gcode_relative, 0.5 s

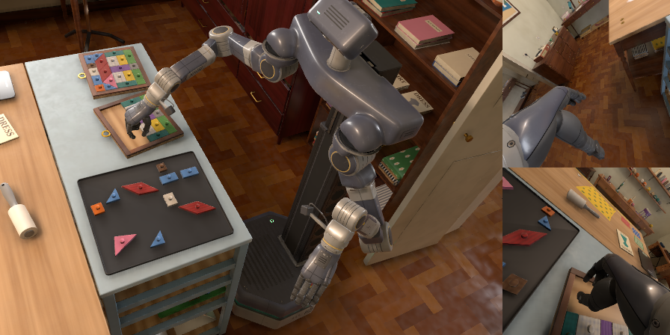R 523 -340 77, 0 0 -100, 100 -2 0, 10, tips 15 29 124, 15 65 125, 7 43 73, -10 39 65, -21 38 59. L 310 419 170, 0 0 -100, -87 -50 0, 96, tips 15 12 123, 21 -106 124, 4 -106 125, -13 -107 122, -28 -104 102. Base. Camera 848 786 1296, -39 -52 -75, -88 46 14

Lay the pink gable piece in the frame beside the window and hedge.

T1 G91 G1 X53.7 Y107.9 Z-0.1 A0.2 B-0.3 C0.5 S10.9
T2 G91 G1 X0.2 Y0.3 Z-0.2
